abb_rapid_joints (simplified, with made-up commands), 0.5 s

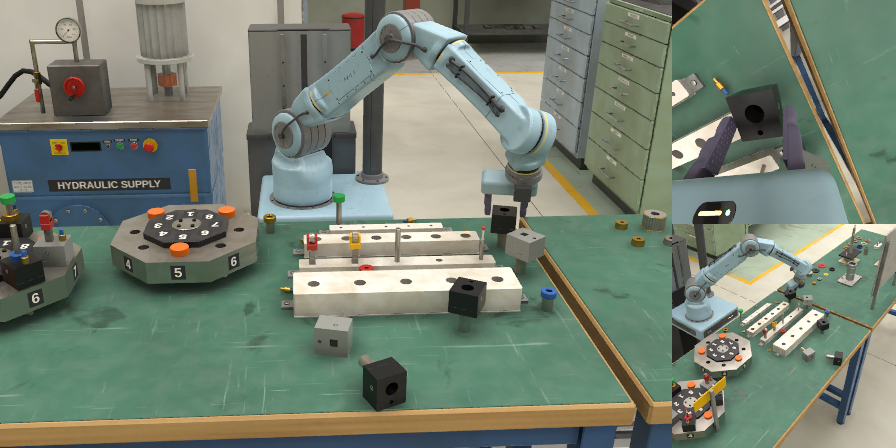R joints -43 45 -2 76 -4 84 24, 452 430 85, -33 11 -94, 26 96 2, 56. Torso joints 480. Base. Camera 1801 0 655, -92 4 -40, 5 100 0
MoveAbsJ [-43.1,45.1,-2.0,76.1,-4.2,83.7,24.0], v10, fine, tool0;
g_MoveTo 56.4;
Set_torso [480.0];
Set_base [0.0,0.0,0.0];

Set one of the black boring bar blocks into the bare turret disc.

MoveAbsJ [-43.5,45.3,-1.8,79.7,-1.9,78.7,24.9], v50, fine, tool0;
